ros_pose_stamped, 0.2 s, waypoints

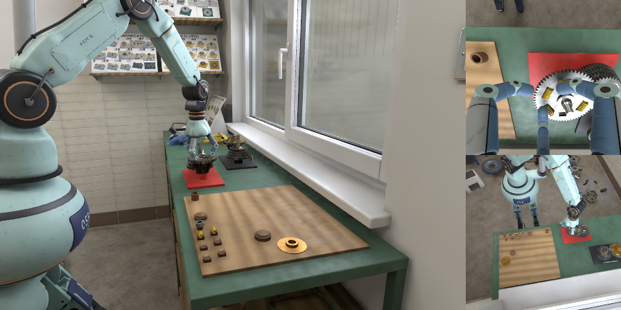R 409 320 107, 0 0 -100, 50 87 0, 40, tips 0 -24 132, 26 15 132, -26 14 132. Base. Camera 257 -753 403, 25 93 -26, 97 -26 -2
pose: {position: {x: 0.4085, y: 0.3195, z: 0.1068}, orientation: {x: -0.257, y: -0.967, z: -0.002, w: 0.001}}
gripper: {position: 0.0402}
thumb: {thumb_x: 0.0000, thumb_y: -0.0242, thumb_z: 0.1322}
index: {index_x: 0.0264, index_y: 0.0148, index_z: 0.1322}
middle: {middle_x: -0.0261, middle_y: 0.0145, middle_z: 0.1324}
base: {forward: 0.0000, left: 0.0000, turn_left: 0.000}

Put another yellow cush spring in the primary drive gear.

pose: {position: {x: 0.4084, y: 0.3191, z: 0.1219}, orientation: {x: -0.256, y: -0.967, z: -0.002, w: 0.001}}
gripper: {position: 0.0360}
thumb: {thumb_x: 0.0000, thumb_y: -0.0251, thumb_z: 0.1323}
index: {index_x: 0.0228, index_y: 0.0130, index_z: 0.1323}
middle: {middle_x: -0.0221, middle_y: 0.0128, middle_z: 0.1324}
base: {forward: -0.0001, left: 0.0002, turn_left: 0.000}
